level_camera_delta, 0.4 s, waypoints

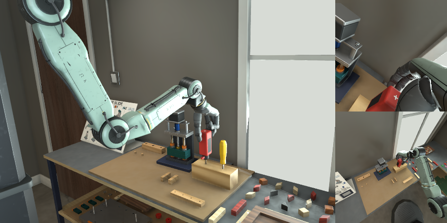R 137 421 1158, 0 100 0, 64 0 76, 60, tips 19 17 149, 30 96 150, 8 96 150, -13 49 80. Base. Camera 641, -1 26 97, 100 6 0

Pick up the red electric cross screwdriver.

R500516500500500500501t500500500i500500500m500500500r500500500 B500500500
